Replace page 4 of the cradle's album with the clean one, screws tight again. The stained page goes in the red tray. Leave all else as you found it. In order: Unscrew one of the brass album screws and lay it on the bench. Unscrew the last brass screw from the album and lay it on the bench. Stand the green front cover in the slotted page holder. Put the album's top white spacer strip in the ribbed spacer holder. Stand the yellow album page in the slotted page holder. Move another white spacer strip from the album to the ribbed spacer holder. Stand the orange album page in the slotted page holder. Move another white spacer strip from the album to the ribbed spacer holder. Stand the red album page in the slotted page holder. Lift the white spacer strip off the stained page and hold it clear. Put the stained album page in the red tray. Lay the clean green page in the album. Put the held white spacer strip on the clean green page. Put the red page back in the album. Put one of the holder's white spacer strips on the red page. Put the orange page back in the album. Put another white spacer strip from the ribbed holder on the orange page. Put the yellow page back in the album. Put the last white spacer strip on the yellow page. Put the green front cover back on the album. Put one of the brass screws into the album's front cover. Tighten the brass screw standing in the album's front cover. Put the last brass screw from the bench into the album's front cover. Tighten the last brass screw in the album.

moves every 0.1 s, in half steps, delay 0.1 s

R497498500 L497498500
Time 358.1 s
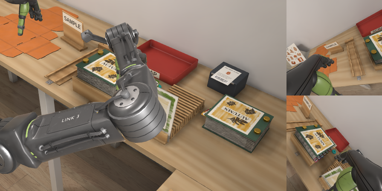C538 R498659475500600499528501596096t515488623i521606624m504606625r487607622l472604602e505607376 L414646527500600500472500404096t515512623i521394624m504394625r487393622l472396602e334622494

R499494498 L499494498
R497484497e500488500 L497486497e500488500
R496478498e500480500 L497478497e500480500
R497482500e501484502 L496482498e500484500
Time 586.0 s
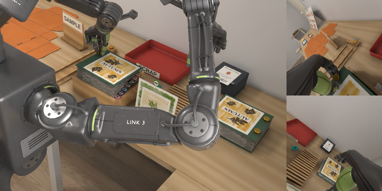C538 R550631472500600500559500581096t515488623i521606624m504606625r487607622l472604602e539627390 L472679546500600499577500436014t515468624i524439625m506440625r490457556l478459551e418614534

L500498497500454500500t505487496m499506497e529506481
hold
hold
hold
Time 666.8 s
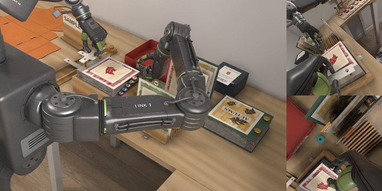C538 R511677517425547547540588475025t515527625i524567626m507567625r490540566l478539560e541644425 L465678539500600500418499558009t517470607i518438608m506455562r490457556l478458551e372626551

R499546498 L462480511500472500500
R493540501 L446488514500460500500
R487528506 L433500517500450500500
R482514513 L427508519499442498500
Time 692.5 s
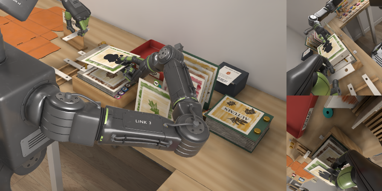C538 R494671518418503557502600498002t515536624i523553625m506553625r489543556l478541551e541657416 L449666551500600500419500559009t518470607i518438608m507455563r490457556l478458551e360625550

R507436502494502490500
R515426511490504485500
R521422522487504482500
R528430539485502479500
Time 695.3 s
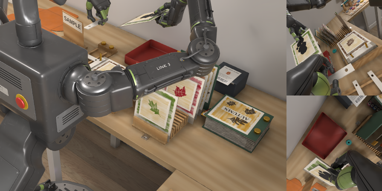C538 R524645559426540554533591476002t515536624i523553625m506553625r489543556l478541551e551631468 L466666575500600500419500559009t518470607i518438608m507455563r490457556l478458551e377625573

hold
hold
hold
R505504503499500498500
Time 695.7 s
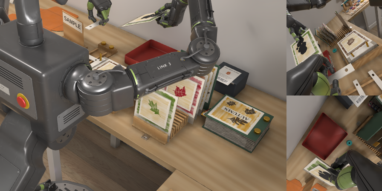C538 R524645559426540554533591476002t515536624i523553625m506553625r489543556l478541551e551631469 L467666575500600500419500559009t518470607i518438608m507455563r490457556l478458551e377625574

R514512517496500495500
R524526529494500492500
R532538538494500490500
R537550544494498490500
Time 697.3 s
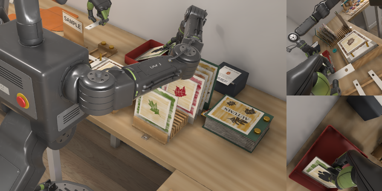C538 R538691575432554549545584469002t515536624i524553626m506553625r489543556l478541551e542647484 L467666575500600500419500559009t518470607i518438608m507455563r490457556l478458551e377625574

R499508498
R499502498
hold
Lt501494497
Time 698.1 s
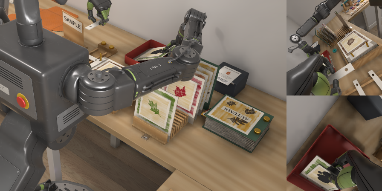C538 R538692575432554549545584469003t515536624i524554626m507554625r489543556l478541551e542647484 L467666575500600500419500559009t518470607i518438608m507455563r490457556l478458551e377625574

Rt500497500i500503500m500503500
Rt500495500i500505500m500505500
Rt500485500i499515499m500517500r500498504l500500503
Rt500490500i500514500m500514500r500499504l500499503
Rt500494500m500509500r500498507l501498506
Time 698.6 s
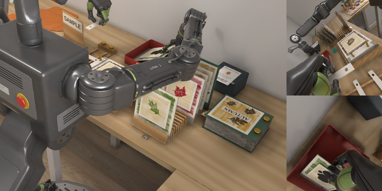C538 R538692575432554549545584469028t515524625i524567625m507568625r490542559l478541553e542647484 L467666575500600500419500559009t518470607i518438608m507455563r490457556l478458551e377625574

Ri500503500r500500504l501499503
Rr500500504
Rr500500502l500500502
R499502496496500495500i500499500r500500502
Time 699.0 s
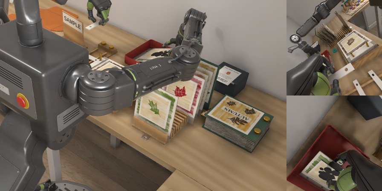C538 R538692575432554549545584469031t515524624i524570626m507570625r490541563l478540556e542647484 L467666575500600500419500559009t518470607i518438608m507455563r490457556l478458551e377625574

R499508496491500489500r500500502
R498514494486500480500l501500502
R498518491480500473500r500499501
R495522491476500468500
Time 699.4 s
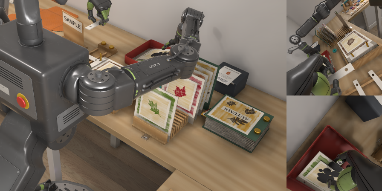C538 R538695574438565544553576463031t515524624i524569626m507570625r490541565l478539559e539646487 L467666575500600500419500559009t518470607i518438608m507455563r490457556l478458551e377625574

R497524490477500467500r500499501
R498524488479500468500
R501520486480500473500
R507514484484500477500
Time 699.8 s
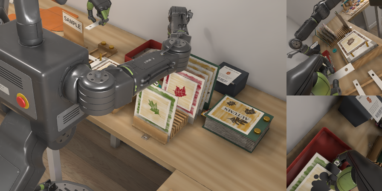C538 R538702572458585530570552451031t515523625i524569626m507570625r490540566l479539560e534644493 L467666576500600500419500559009t518470607i518438608m507455563r490457556l478458551e377625574

R513508481487500482500
R514500483491500486500t500503500
R514490483492500491500t500506499
R511472485496500495500t500508499e503478497 Le503500500
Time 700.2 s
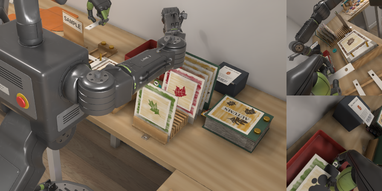C538 R541703568466591524574541447037t515519625i524571626m507570625r490540566l479540560e533643493 L467666576500600500419500559009t518470607i518438608m507455563r490457556l478458551e377625574

R507452489500500500500t500509499i500497499
R504434492504500505500t500508499
R502424490506496508500i500498499
R503418482505488503500t500499500i500501500
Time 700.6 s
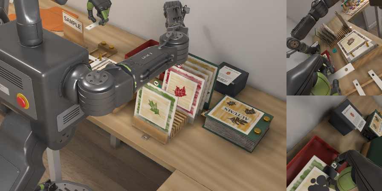C538 R543690567464590525574544449026t515528624i524568625m507570625r490540566l479540560e536637491 L467666576500600500419500559009t518470607i518438608m507455563r490457556l478458551e377625574

R500414472504478499500t500497500
R498412457505464493500
R498412447504456489500e536448444
R497410440503452487500
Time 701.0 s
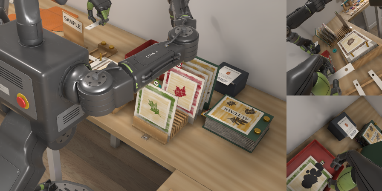C538 R542674560463590521584542466029t515525624i524569625m507570625r490540566l479540560e543627480 L467666576500600500419500559009t518470607i518438608m507455563r490457556l478458551e377625574

R496414439501450486500
R495422434503446485500
R494434427503446485500
R495450416503444485500
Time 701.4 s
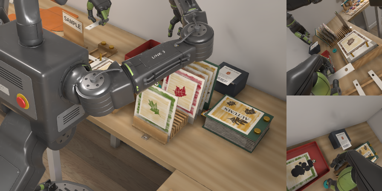C538 R542656544468595508595531505030t515525624i524569625m507570625r490540566l479540560e550619465 L467666576500600500419500559009t518470607i518438608m507455563r490457556l478458551e377625574

R494464406502442483500
R493472401502442483500e529498398
R491476398502442483500
R489484397502442483500
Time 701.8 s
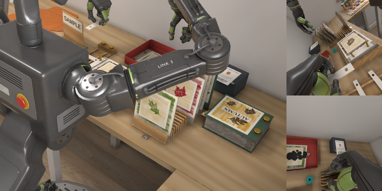C538 R541649523480598498587519546030t515525624i524569625m507570625r490540566l479540560e556619444 L467666575500600500419500559009t518470607i518438608m507455563r490457556l478458551e377625574

R491492398503444485500
R493502404501450486500
R492510413501458489500
R493514433501468492500
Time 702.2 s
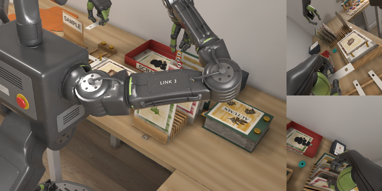C538 R540649505492600495568510572030t515525624i524569625m507570625r490540566l479540560e558626421 L467666575500600500419500559009t518470607i518438608m507455563r490457556l478458551e377625574

R495510457501480494500
R496504480500490497500
R498500494
hold
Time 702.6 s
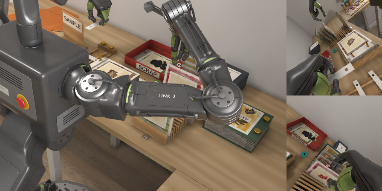C538 R540652497496600495558507581030t515525624i524569625m507570625r490540566l479540560e557629414 L467666575500600500419500559009t518470607i518438608m507455563r490457556l478458551e377625574

hold
B499500500
B491500500
B476500500
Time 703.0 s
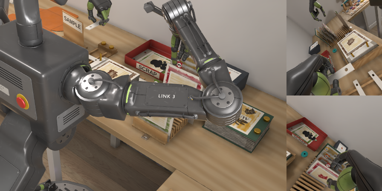C538 R540652497496600494559507581030t515525624i524569625m507570625r490540566l479540560e556629413 L467667575500600500419500559009t518470607i518438608m507455563r490457556l478458551e376625573

B460501500
B450501500
B448501500
B453501500
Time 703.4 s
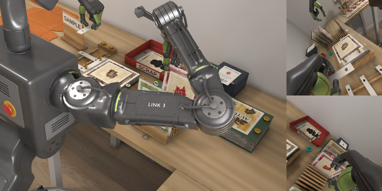C538 R526651480496600495559506581030t515525624i524569625m507570625r490540566l479540560e544629397 L454665558501600500419500559009t518470607i518438608m507455563r490457556l478458551e364625557

B465501500
B481500500
hold
hold
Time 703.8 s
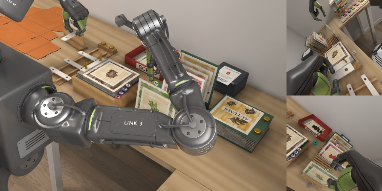C538 R521651472496600495559506581030t515525624i524569625m507570625r490540566l479540560e539629390 L448666550501600500419500559009t518470607i518438608m507455563r490457556l478458551e359625549

hold
hold
hold
hold
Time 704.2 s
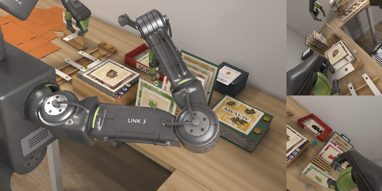C538 R522652473496600495559507581030t515525624i524569625m507570625r490540566l479540560e539629390 L449666551500600500419500559009t518470607i518438608m507455563r490457556l478458551e359625550

hold
hold
hold
R499500498m500499500
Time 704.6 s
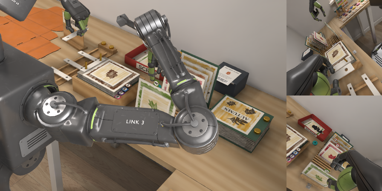C538 R522652473496600495559507581030t515525624i524569625m507570625r490540566l479540560e539629390 L449666551500600500419500559009t518470607i518438608m507455563r490457556l478458551e359625550

R499512498t500504500i500496500m500495500
R501526502
R503540503i500496500
R504546505i499500500
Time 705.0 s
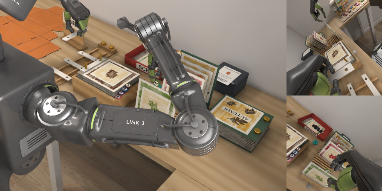C538 R522656474496600495559507581023t515528624i524566625m507565625r490540566l479540560e539631389 L449666551500600500419500559009t518470607i518438608m507455563r490457556l478458551e359625550

R501542502t501506499i499497500m500496499r500500498l500500499
R500534500t500501500i500499500m500498500r500500499l500499500
R499528498t500506498i500496499m500496498r500500498l500500499
R500526500497500500500t499498501i501500500m500502500r500500501l500500501
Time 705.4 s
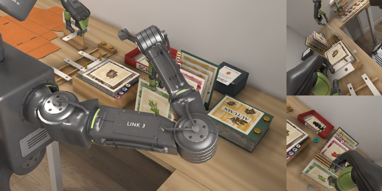C538 R523665474496600495558507581016t515532623i523564625m507562625r490540565l478539559e539634387 L449666551500600500419500559009t518470607i518438608m507455563r490457556l478458551e359625550

R500526500
R498524501498500501500
R497520500
R499516498
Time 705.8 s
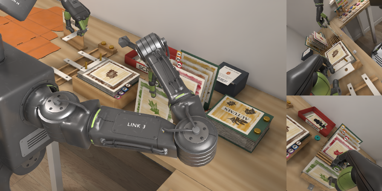C538 R523671474495600493558509581019t515530625i524564625m507564625r490540566l478539560e539635387 L449666551500600500419500559009t518470607i518438608m507455563r490457556l478458551e359625550

hold
hold
hold
Rt500506500i500496501m500496501
hold
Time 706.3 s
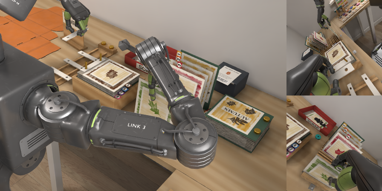C538 R523672474495600493558509581019t515530625i524564625m507564625r490540566l478539560e539636387 L449666551500600500419500559009t518470607i518438608m507455563r490457556l478458551e359625550

Rt500506500i500495500m500495500
Rt500505500i500493500m500494500 Lt500493496
Rt500505500i500493500m500494500
Rt500500499i500493500m500494500
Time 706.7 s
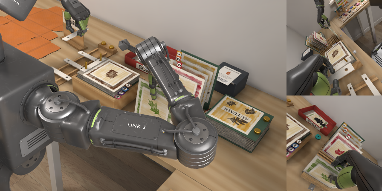C538 R523672474495600493558509581005t515536625i524556626m507557626r490540566l478539560e539636387 L449666551500600500419500559009t518470607i518438608m507455563r490457556l478458551e359625550

Ri499494499m500494499
Rt501508497i499495498m499497498l501500499
R499500498t502516496i498495498m499497498r500500497l501500497
Rt502522493i498494497m499496497
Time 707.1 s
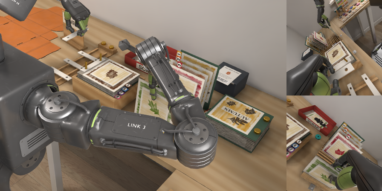C538 R523672474495600493558509581003t515536624i524553626m506554625r490540565l479539559e539636387 L449666551500600500419500559009t518470607i518438608m507455563r490457556l478458551e359625550

Rt502520494i498493497r500500497
Rt502517494i498491496m500493496r500500497l501500497
hold
Rr500500497
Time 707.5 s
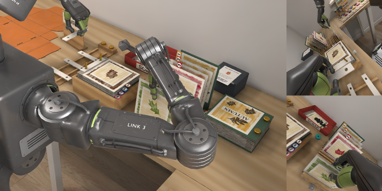C538 R523672474495600493558509581001t515538624i524554626m506554625r490540562l479539556e539636387 L449666551500600500419500559009t518470607i518438608m507455563r490457556l478458551e359625550

R499496498r500501497l500500498
R498494501
R498486501r500501497l500500498
R498476501
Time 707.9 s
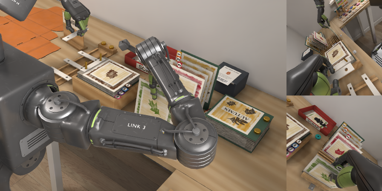C538 R523672474495600493558509581001t515538624i524554626m507554625r490541559l479540553e539636387 L449666551500600500419500559009t518470607i518438608m507455563r490457556l478458551e359625550

R500464500498500501500
R500454500500500503500r500501499l500501499
R498440504501506507500
R495430507497512513500e502466527
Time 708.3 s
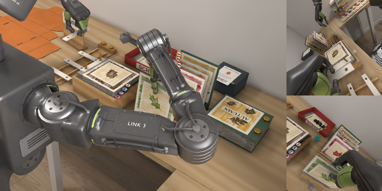C538 R523664475493600493559510580001t515538624i524554626m507555625r490541557l478540552e539633390 L449666551500600500419500559009t518470607i518438608m507455563r490457556l478458551e359625550

R492422512495520522500m499493497r499501499l500501499
R487420519494528531500
R480430529494534539500
R475444539495538544500
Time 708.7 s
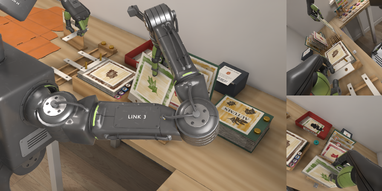C538 R520646479469595493570527566001t515538624i524554626m506555625r490542556l478541551e540625399 L449666551500600500419500559009t518470607i518438608m507455563r490457556l478458551e359625550

R472458544493540545500
R470466548492542546500
R467474551492542546500
R467482554493542548500
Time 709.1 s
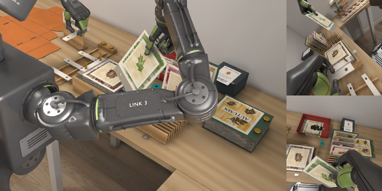C538 R514639489442581500573552544001t515538624i524554626m506555625r490542556l478541551e539621411 L449666551500600500419500559009t518470607i518438608m507455563r490457556l478458551e359625550

R468498555494542546500
R468514555494542546500e500510528
R469532557493542548500
R469546560492542546500
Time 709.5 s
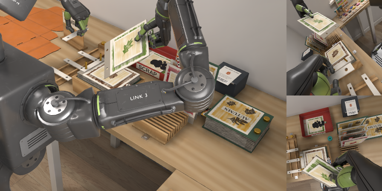C538 R505640504419554521558580517001t515538624i524554626m506555625r490542556l478541551e540623418 L449666551500600500419500559009t518470607i518438608m507455563r490457556l478458551e359625550

R471556558493542545500
R473558552495538541500
R475558536495532535500
R478560521496526529500
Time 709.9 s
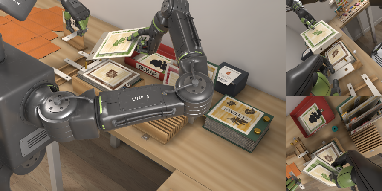C538 R499650515414532540536593501001t515538624i524554626m506555625r490542556l478541551e541632421 L449666551500600500419500559009t518470607i518438608m507455563r490457556l478458551e359625549

R482560510498522523500
R486560502497518518500e504528483
R487558497497514515500
R487552497497512513500
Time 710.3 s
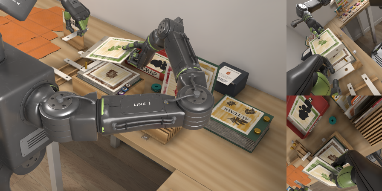C538 R495665518418519554518598493001t514538624i524554626m506555625r490542556l478541551e542639418 L449666551500600500419500559009t518470607i518438608m507455563r490457556l478458551e359625549

R489544496499510511500
R492530496499508508500
R495516497
hold
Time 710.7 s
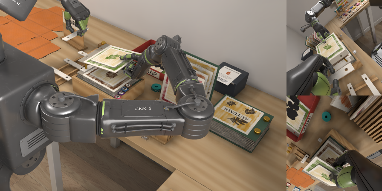C538 R494672517420514558511599492001t514538624i524554626m506555625r490542556l478541551e542643416 L449666551500600500419500559009t518470607i518438608m507455563r490457556l478458551e359625549

hold
hold
R500500500
R499504498498500501500
R497510500497502503500
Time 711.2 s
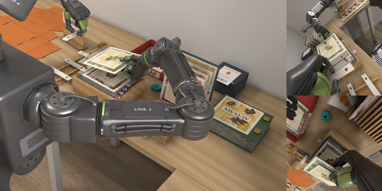C538 R494672517420514558511599491001t514538624i524554626m506555625r490542556l478541551e542643416 L449666551500600500419500559009t518470607i518438608m507455563r490457556l478458551e359625549

R496514498495502504500
R496512498
R497506500497500503500
R499504498
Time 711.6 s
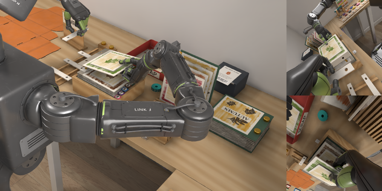C538 R493675518420514558509599488001t514538624i524554626m506555625r490542556l478541551e542644417 L449666551500600500419500559009t518470607i518438608m507455563r490457556l478458551e359625549

R499504498
R499504498
R500504500
R499502498
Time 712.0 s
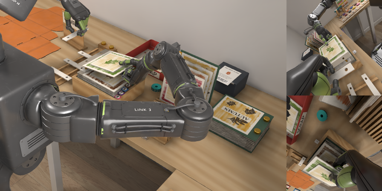C538 R493677518420514558509599488001t514538624i524554626m506555625r490542556l478541551e542645417 L449666551500600500419500559009t518470607i518438608m507455563r490457556l478458551e359625549

R496502495
hold
R499502498
hold
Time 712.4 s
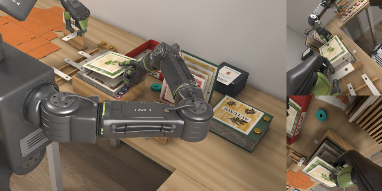C538 R493677517420514558509599488001t514538624i524554626m506555625r490542556l478541551e542645416 L449666551500600500419500559009t518470607i518438608m507455563r490457556l478458551e359625549

hold
hold
R500504497500498497500
R499510496502496496500
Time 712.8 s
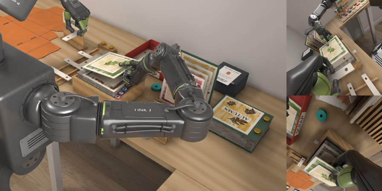C538 R493678517420515557510599488001t514538624i524554626m506555625r490542556l478541551e542646417 L449666551500600500419500559009t518470607i518438608m507455563r490457556l478458551e359625549

R500514497502496496500
R500512500502498496500
R500506500
hold
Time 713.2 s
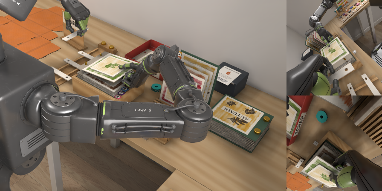C538 R493681518419516556512599489001t514538624i524554626m506555626r490542556l478541551e542646417 L449666551500600500419500559009t518470607i518438608m507455563r490457556l478458551e359625549

hold
hold
R502496499493498488500t501508498i499496499m500496498
R504492499485496473500t501500500i500499500m500499500
R516490500480494464500t500498500i500502500m500502500
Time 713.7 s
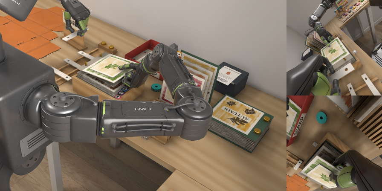C538 R494681517420526554521597485003t514537625i525555626m507556626r490542556l478541551e542643420 L449666551500600500419500559009t518470607i518438608m507455563r490457556l478458551e359625549

R527494501478494464500t500496500i500504500m500504500e492454540
R534500497484494474500t500492499i500512499m500510499r500499502l500499501e493468529
R535506495493496488500i499511499m500508500r501497503l501497503e498488507
R528512493t500495500i499506499m500505500r500499506l501498505
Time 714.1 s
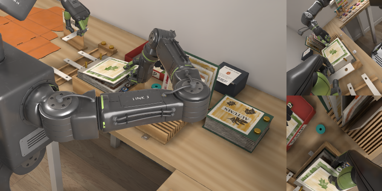C538 R501682517425547547540588475021t514529624i524566625m507565626r490540558l478539553e541637425 L449666551500600500419500559009t518470607i518438608m507455563r490457556l478458551e359625550

R522518492t500499500i499500500r500499504l501499503
R512522493r500500503l500500502
R505522496t501501500r500500502l500501503
R503518495499500498500r500500502
